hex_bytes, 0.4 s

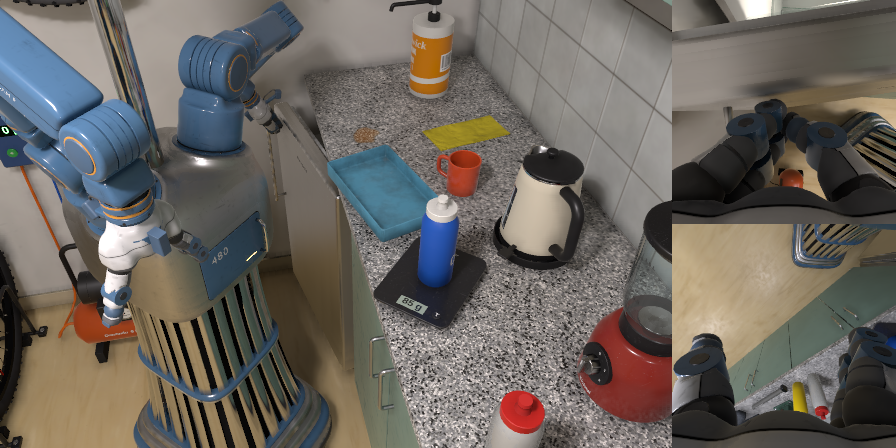R -262 563 536, 0 100 0, 56 0 83, 115, tips 0 -72 116, 15 70 117, -15 70 117. L -231 1003 1605, 47 87 15, 30 0 -95, 0, tips 0 7 115, 15 -7 119, -15 -6 119. Camera 1826, -2 66 75, 100 3 0

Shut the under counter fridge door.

800800800800800800000800800800800800800800800800A4B79F9527898B58C8FFF800800800800800800800800800
